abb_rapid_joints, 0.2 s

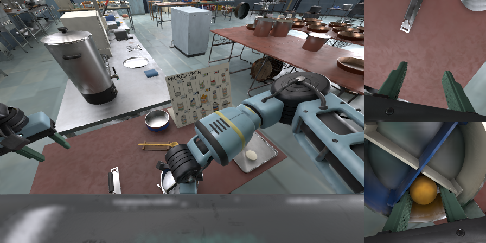R joints 106 7 -113 124 -101 81 30, 266 -35 92, 7 -17 -98, 100 -2 7, 44. L joints 130 89 -107 131 96 -96 82, 310 400 246, 0 0 -100, -63 77 0, 56. Torso joints 488. Base. Head 0 49. Camera 130 0 588, 66 0 -75, 0 -100 0
T_ROB_R: MoveAbsJ [105.9,7.3,-113.1,123.9,-101.0,80.8,29.5], vmax, fine, tool0;
T_ROB_R: g_MoveTo 43.8;
T_ROB_L: MoveAbsJ [130.3,88.6,-106.9,130.9,96.3,-96.2,81.8], vmax, fine, tool0;
T_ROB_L: g_MoveTo 55.5;
Set_torso [488.0];
Set_base [0.0,0.0,0.0];
Set_head [0.0,48.7];

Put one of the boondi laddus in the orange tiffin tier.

T_ROB_R: MoveAbsJ [105.9,7.5,-113.2,124.0,-101.1,80.7,29.5], vmax, fine, tool0;
T_ROB_L: MoveAbsJ [130.3,88.5,-106.9,130.9,96.3,-96.2,81.8], vmax, fine, tool0;
Set_head [0.0,48.6];
